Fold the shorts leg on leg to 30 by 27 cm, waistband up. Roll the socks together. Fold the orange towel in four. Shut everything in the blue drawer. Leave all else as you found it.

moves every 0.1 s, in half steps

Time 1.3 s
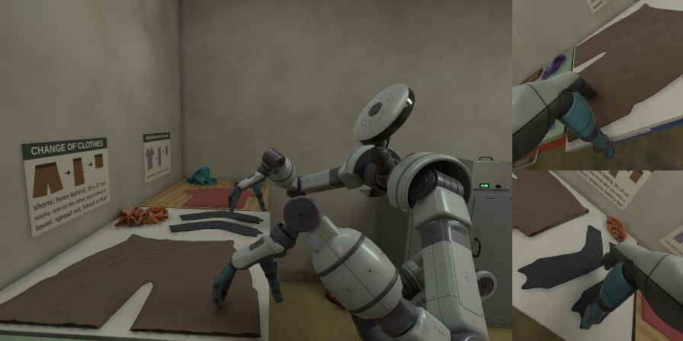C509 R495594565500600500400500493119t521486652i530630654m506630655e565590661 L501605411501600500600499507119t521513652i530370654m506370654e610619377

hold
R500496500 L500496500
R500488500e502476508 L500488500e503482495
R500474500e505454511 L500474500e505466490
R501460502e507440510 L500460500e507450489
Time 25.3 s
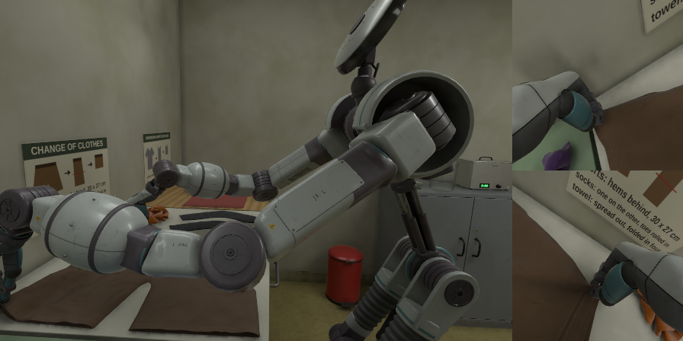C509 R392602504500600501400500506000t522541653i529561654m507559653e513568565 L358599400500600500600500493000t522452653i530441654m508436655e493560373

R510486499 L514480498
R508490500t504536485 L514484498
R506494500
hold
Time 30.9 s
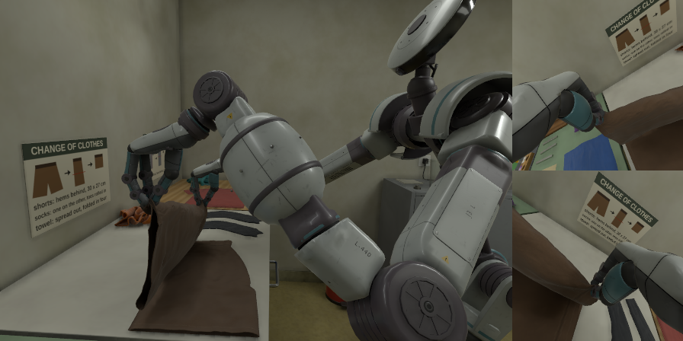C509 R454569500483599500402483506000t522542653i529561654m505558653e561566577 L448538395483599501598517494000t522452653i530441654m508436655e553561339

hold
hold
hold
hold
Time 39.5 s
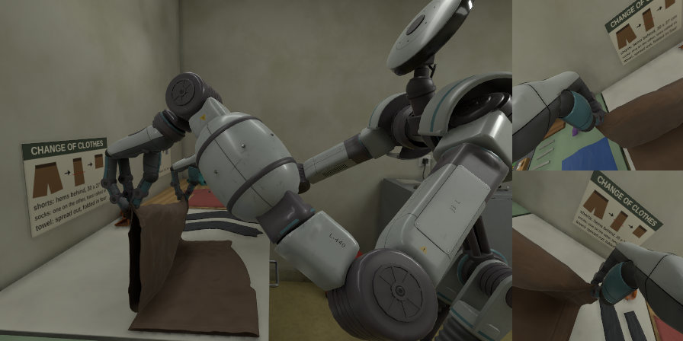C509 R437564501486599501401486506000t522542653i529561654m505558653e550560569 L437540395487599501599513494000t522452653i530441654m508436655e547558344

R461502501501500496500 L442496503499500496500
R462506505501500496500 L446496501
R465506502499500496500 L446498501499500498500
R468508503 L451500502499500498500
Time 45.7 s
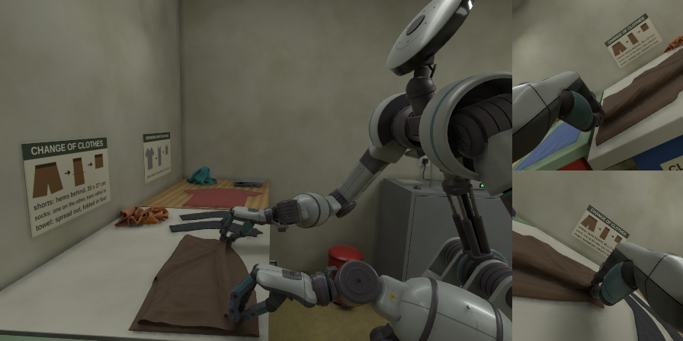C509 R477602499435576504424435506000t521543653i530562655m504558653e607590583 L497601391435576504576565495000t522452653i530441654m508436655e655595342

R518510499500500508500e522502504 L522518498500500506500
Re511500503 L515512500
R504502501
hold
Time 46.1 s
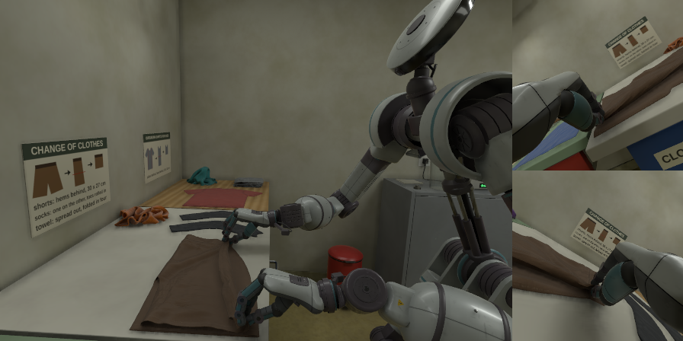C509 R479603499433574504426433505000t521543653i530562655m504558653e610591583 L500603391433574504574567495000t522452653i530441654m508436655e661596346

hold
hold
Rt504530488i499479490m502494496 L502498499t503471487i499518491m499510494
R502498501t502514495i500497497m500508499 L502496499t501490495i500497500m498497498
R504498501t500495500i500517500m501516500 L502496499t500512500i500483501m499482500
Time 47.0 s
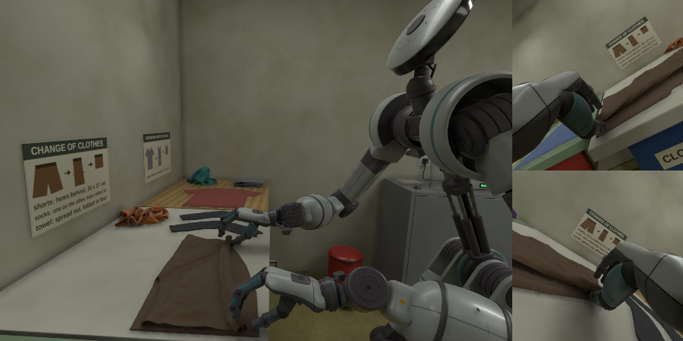C509 R480602499433574505426433505033t521532653i530587654m506584654e610590584 L501602391433574504574567495034t521470653i530417655m506415654e662595345

R504498501m500502501 L504496501
R504498501t500497500 L504496501
R504498499 L504496501
R504498499t500498501m500499500 L504496499
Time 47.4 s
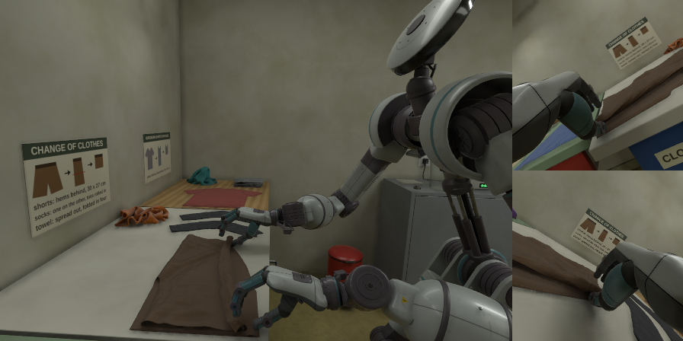C509 R481602499433574505426433505036t522529653i530586654m506586655e610590584 L501601391433574504574567495036t521470653i530414655m506414654e662595345

R504496499
Rt500500501
Rt500501500
hold
Rt500502499
hold
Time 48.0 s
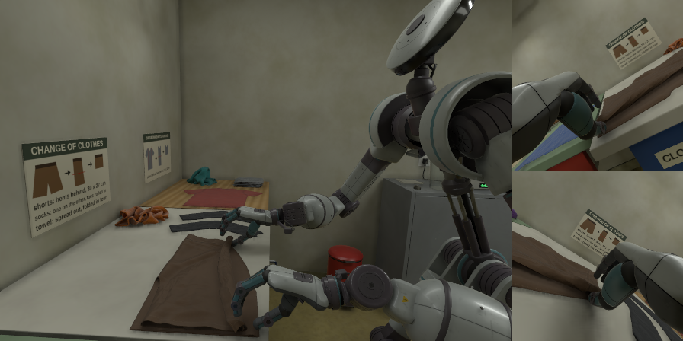C509 R481601499433574505426433505035t522530653i530586654m506586655e611590584 L502601391433574504574567495036t521470653i530414655m506414654e663595345

hold
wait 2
R501488489500498492500t500498500i500501500m500502499 L498488501500500494500
R503476476500498485500t500494500i500505500m500505499 L498478501500500485500t500503500i500496500m500496500
R505462467498500480500t500491500i500508500m500509500 L494470502500500479500t500507500i500493500m500492500e444468431
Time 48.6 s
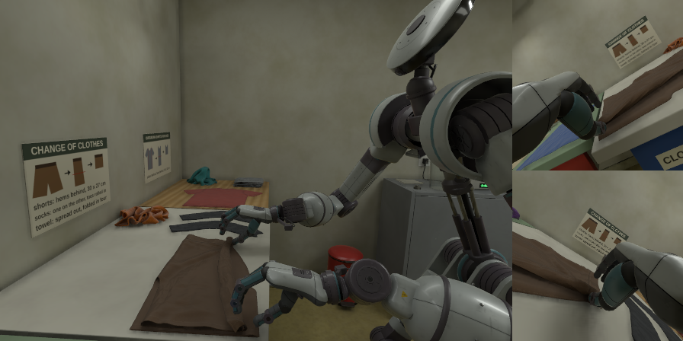C509 R482599497437577504423436504038t521529653i530587654m506588654e608590584 L502599391436577504577564495037t521471653i530413655m506414654e659593341

R508466462499500475500t500489500i500511500m500510500 L494474502499500477500t500510500i500490500m500490500e435466430
R506460458498500473500m500508500 L492470502499500475500t500510500i500491500m500491500
R507464454498500471500m500504500e428500463 L492472502498500471500
R504464449498500471500e424498454 L490476503497500470500t500503500
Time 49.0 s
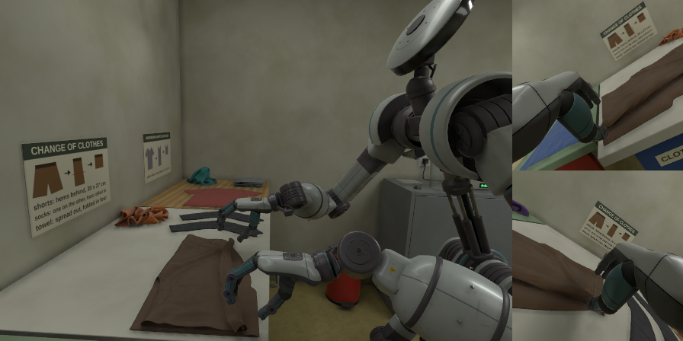C509 R484592488451587503413451506059t521518653i530598654m506598654e596590578 L501594391451587503587550495059t521481653i530402655m506402654e645587327

R500472446499498469500 L490482503499500469500
R497478442499498467500 L489488505499500469500
R496482443499498467500 L487490504499500467500
R496486439499500467500 L485492505499502467500
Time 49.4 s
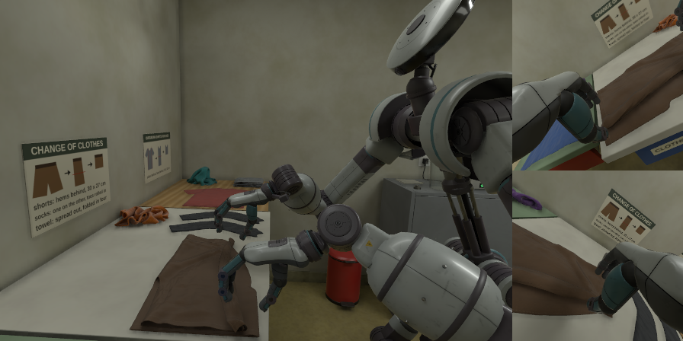C509 R484588477471596502404471505060t521518653i530598654m506598654e581590565 L500592392470596502595530495060t521482653i530402655m506402654e627581321

R494488437499500467500 L483494505499502467500
R494490437499500467500e428490421 L481496506499500467500
R492492438497500468500e435486423 L481496506499500467500
R492494440497500470500 L479496506499500469500
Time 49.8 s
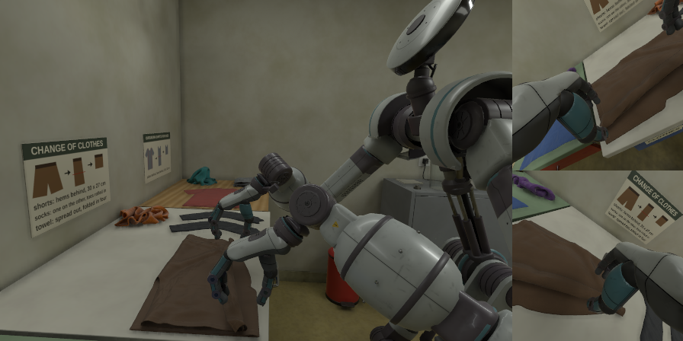C509 R484586465493600500400493506060t521518653i530598654m506598654e567589549 L497591393493600501600507494060t521482653i530402655m506402654e609578320

R493496442498500471500 L479496506498500471500
R494496445499500475500 L481498506498500473500
R493496448499500475500e452476450 L481498506499500475500
R494496452498500478500e448462472 L483500505500500479500
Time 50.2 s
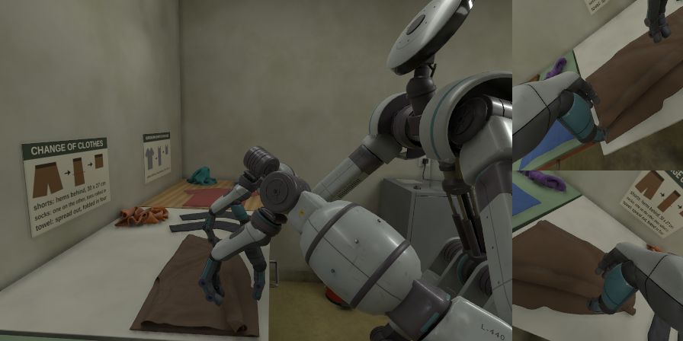C509 R484586455510599499401510506060t521518653i530598654m506598654e557586535 L495591394510600500599490494060t521482653i530402655m506402654e594577324

R494498460499500482500e452458485 L485500506499500482500
R495500476499500490500e473474493 L491500505
L497498503
L502498499500500500500
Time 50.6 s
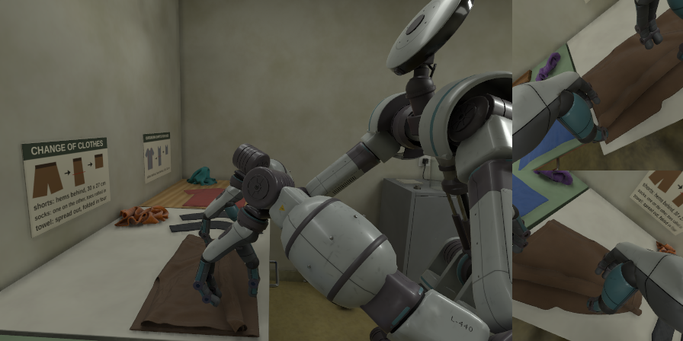C509 R483586448521598499402521506060t521518653i530598654m506598654e551580533 L492591395520598499598480494060t521482653i530402655m506402654e588577326

hold
hold
R496506501e497496509 L493506506
R494514502e494490516 L486508510
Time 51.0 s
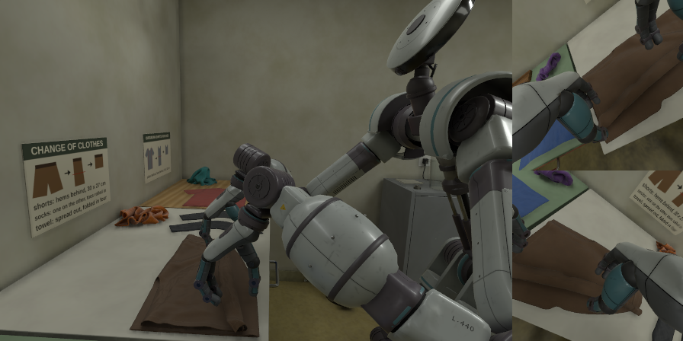C509 R483586448521598499402521506060t521518653i530598654m506598654e551580534 L493590395520598499598480494060t521482653i530402655m506402654e588577326

R492518502e494488521 L486512515
R492518502e495488518 L488510514
R494518500e498494513 L490514515
R496518499 L491514513
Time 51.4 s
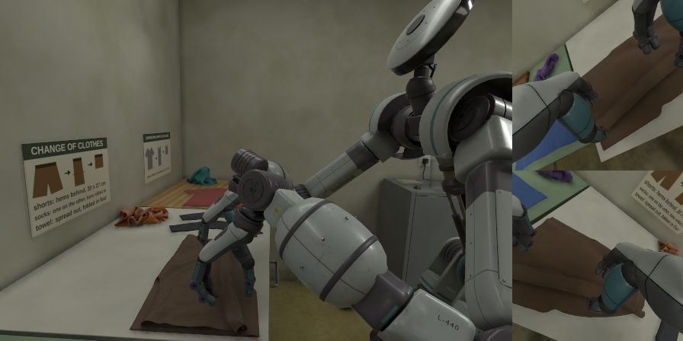C509 R482590448521598499402521506060t521518653i530598654m506598654e549578537 L490593398520598499598480494060t521482653i530402655m506402654e585578329

R496520501 L493516512500502500500
R496522501 L493516512
R498524501 L495516512
R498524501 L497516509
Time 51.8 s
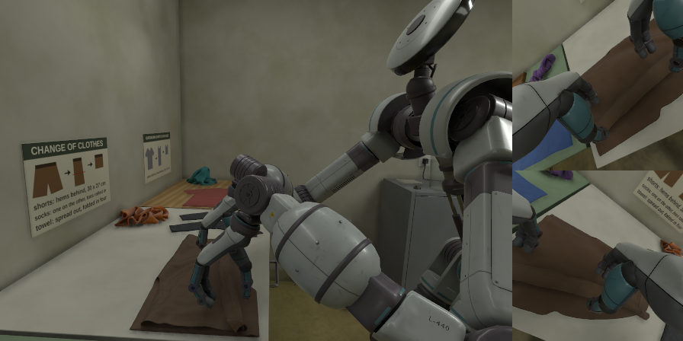C509 R481594448521598499402521506060t521518653i530598654m506598654e551579538 L488596400520598499598479494060t521482653i530402655m506402654e585580331

R498524501 L498518509
R500526500 L500520508
R504528499 L506524507
R508530500 L511522503
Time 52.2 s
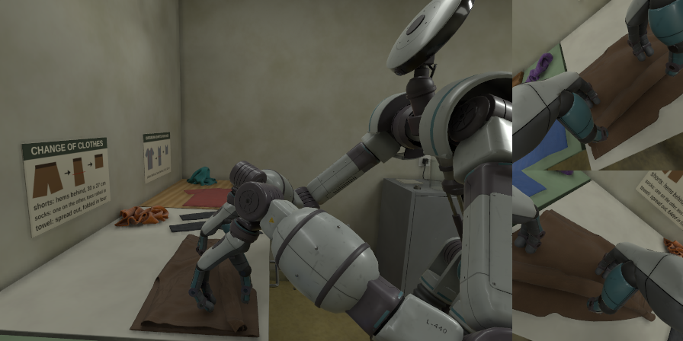C509 R481599448521598499402521506060t521518653i530598654m506598654e553581538 L488600402520598499598480494060t521482653i530402655m506402654e586581332

R510520499 L515516502
R514510498 L519506501
R520502498 L523500499
R527502498 L527500498499500498500
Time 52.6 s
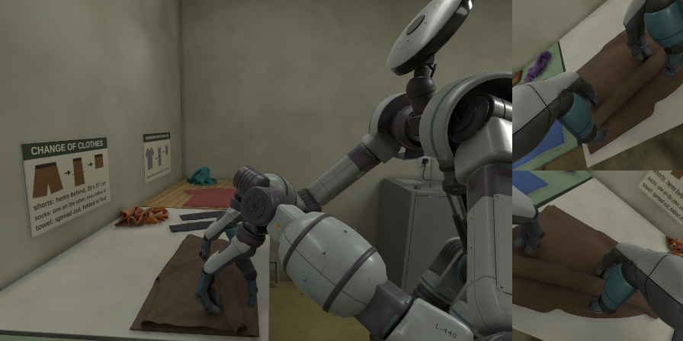C509 R484602448520598499402521506060t521518653i530598654m506598654e555583539 L492602402520598499598480494060t521482653i530402655m506402654e589582331

R531502499 L530500497
R532500497 L530500497
R533500499e508506506 L532500497
R535500498e508504506 L532500497
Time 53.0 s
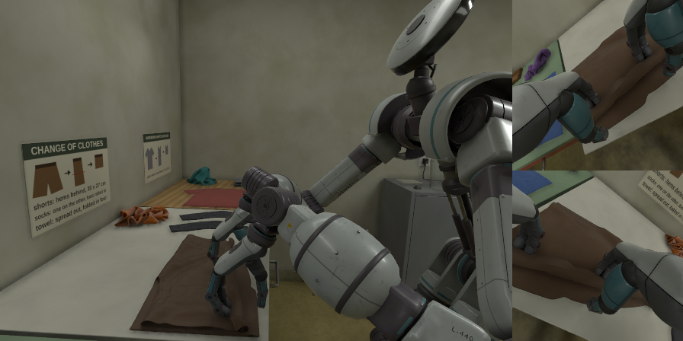C509 R489602447520598498402520506060t521518653i530598654m506598654e558585540 L498602402521598498598479494060t521482653i530402655m506402654e593582329

R533500499 L531500499
R530500497 L529500500
R529500498 L529500498
R529500498 L529498498
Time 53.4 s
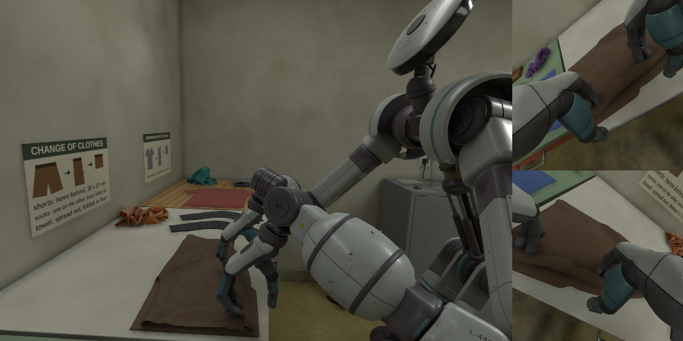C509 R497602447520598498402520506060t521518653i530598654m506598654e560586541 L504602401521598498598479494060t521482653i530402655m506402654e598581326

R529498498 L527498498
R527498498 L527498498
R527498498 L527500498
R527500498 L525498499
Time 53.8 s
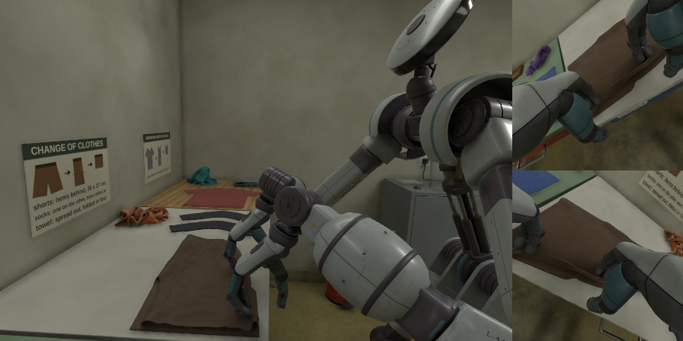C509 R502602446520598498402520506060t521518653i530598654m506598654e562588542 L510601401521598498598479494061t521482653i530402655m506402654e602580324

R527498498 L524498497
R525498499 L522500498
R523498499 L522498498
R522500498 L522498498
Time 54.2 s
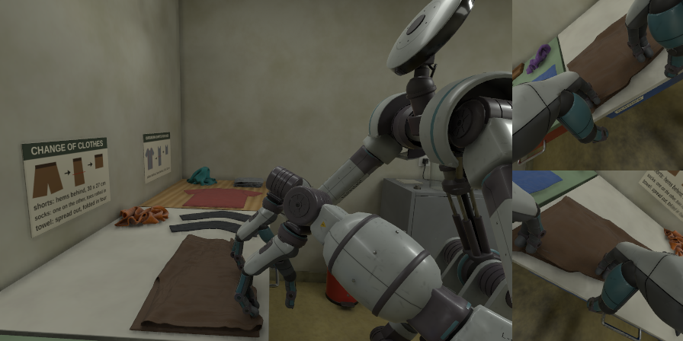C509 R507601446520598498402520506060t521518653i530598654m506598654e564589542 L515601401521598498598479494061t521482653i530402655m506402654e605580322

R522500498e502500501 L520498498
R522500498 L519500501
R518496499 L518500499
R518498499 L518500499
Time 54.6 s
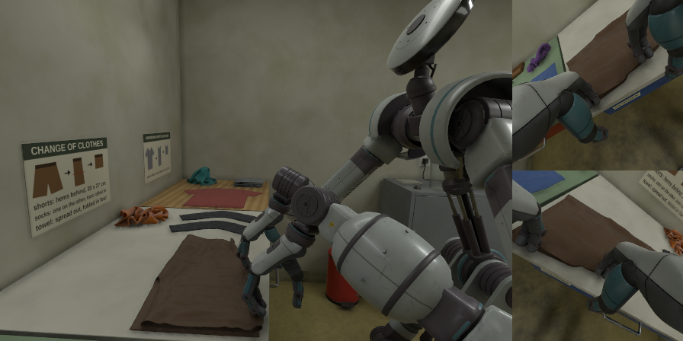C509 R512601446520598498402520506060t521518653i530598654m506598654e565590542 L519601400521598498598479494061t521482653i530402655m506402654e608579321

R516498499 L516498499
R515500500 L515498500
R508498500 L510498499
hold
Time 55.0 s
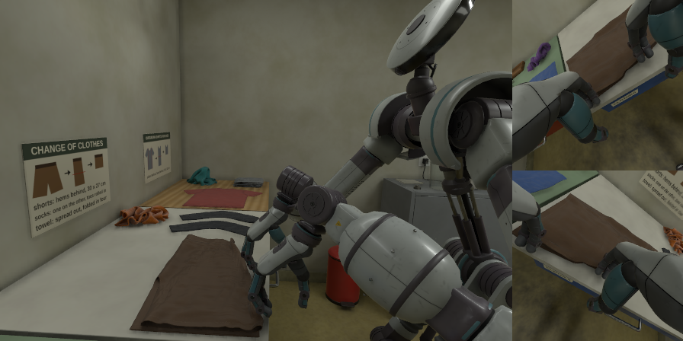C509 R514601446520598498402520506060t521518653i530598654m506598654e566591542 L522600400521598498598479494061t521482653i530402655m506402654e611578320

hold
hold
R496480507501496502500t500503500i500498500m500499500 L490480501501506502500t500497500i500502500m500501500
R490458515501490504500t500506500i500495500m500495500 L480458502502512506500t500494500i500505500m500505500
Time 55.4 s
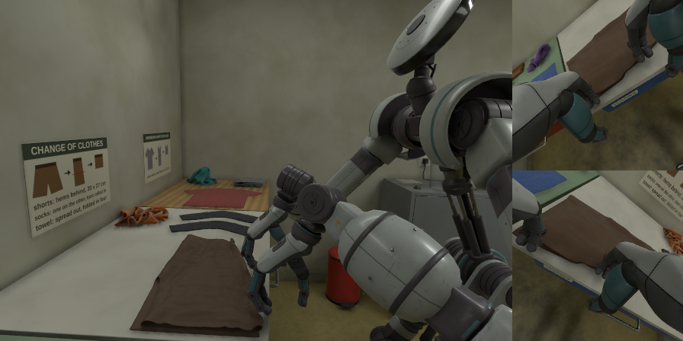C509 R514598447520598499402520504058t521519653i530597654m506597654e566590543 L520598400520598498598480491058t521481653i530403655m506402654e610578319

R486442523500486506500 L470442503502516508500i500505500
R487444525500484506500t500505500i500495500m500496500 L468444503502516506500t500495500i500505500m500505500
R487452527500482506500t500502500i500499500m499500500 L464450505502518506500t500500499i500501500m500499500
R486460529500482506500t501513498i500492499m500496499e484472538 L459458504502518508500t501491499i500507499m500502500
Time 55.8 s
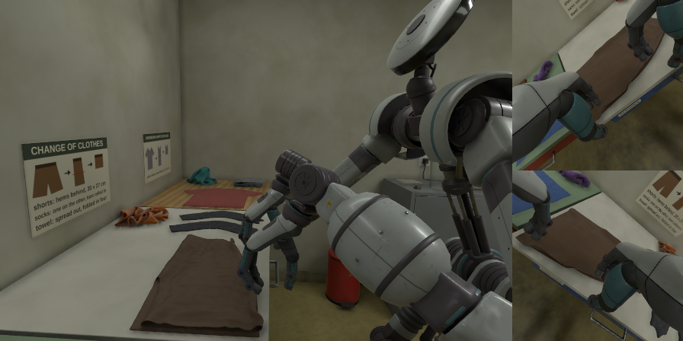C509 R511587452515599501401515492048t522524653i530592654m506593654e562585547 L513587401515599497597485479049t521476653i530407655m506406654e602574318

R485476534499480504500t500501500i500498500m500498500e496474549 L454470507502522506500t500501500i500502500m500501500
R484486538499478504500t500507499i500494500m500497500 L448478514502524506500t500496500i500504500
R485494542497476505500t499495501i500502501m500500501 L440482524504526505500t500502500i500498500m500502500
R485496546497474505500 L436486536504526505500t500501500
